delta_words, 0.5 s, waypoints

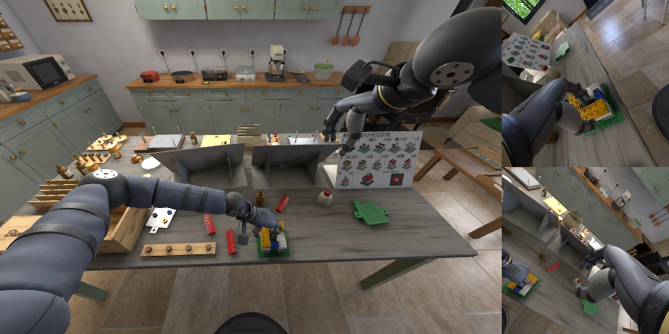R 203 228 328, 0 100 0, -14 0 99, 43, tips 15 18 124, 24 76 125, 6 75 125, -10 41 66, -21 39 59. L 56 620 289, 2 100 -2, -99 2 -13, 41, tips 15 -18 125, 24 -74 125, 6 -75 125, -10 -40 60, -22 -40 54. Base. Head 0 43. Camera 710, 0 68 73, 100 0 0

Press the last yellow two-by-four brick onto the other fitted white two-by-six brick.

R right 0 open 1t500500500i500500500r500500500l501500500 L left 90 up 156 away 13 ccw 28 tipleft 1 open 2t500500500i500498500m500499500r500500506l501501506 E501500
